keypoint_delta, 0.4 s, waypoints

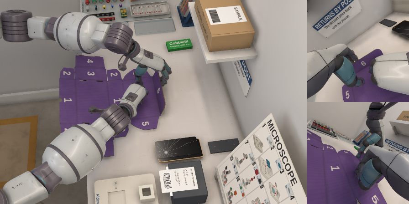R -57 1114 819, 15 91 38, 46 -40 79, 0, tips 30 53 100, 26 59 153, 8 55 93. L -5 1073 888, -3 100 0, -99 -3 -15, 64, tips 21 -17 153, 30 -101 155, 6 -101 155. Base. Camera 1132, 0 81 59, 100 0 0

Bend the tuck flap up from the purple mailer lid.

R501510501499502498499502498t500501500i499503501m500500500 L480498497514503502506496501t500500500i500504500m500503500 B501500500
